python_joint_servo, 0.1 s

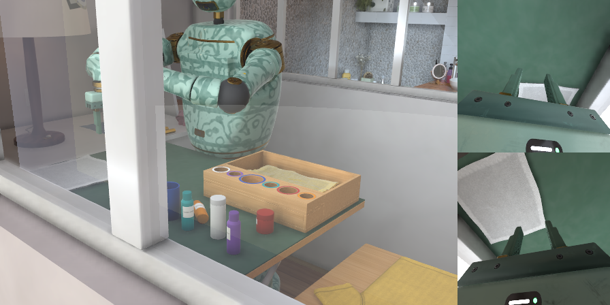R joints 84 15 -74 87 122 -127 24, 490 -39 140, 0 0 -100, -100 -1 0, 46. L joints 80 32 -70 98 125 -129 19, 488 149 139, -1 0 -100, 100 1 -1, 46. Torso joints 348. Base. Camera 1149 1320 517, -62 -72 -30, -76 65 1
right.servo_j([1.463, 0.258, -1.298, 1.521, 2.130, -2.213, 0.417])
right.gripper.move(0.046)
left.servo_j([1.401, 0.560, -1.220, 1.706, 2.176, -2.258, 0.330])
left.gripper.move(0.046)
torso.move(0.348)
base.move(0.000, 0.000, 0.000)

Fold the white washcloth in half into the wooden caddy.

right.servo_j([1.460, 0.265, -1.292, 1.511, 2.126, -2.214, 0.398])
left.servo_j([1.403, 0.543, -1.221, 1.687, 2.171, -2.258, 0.326])
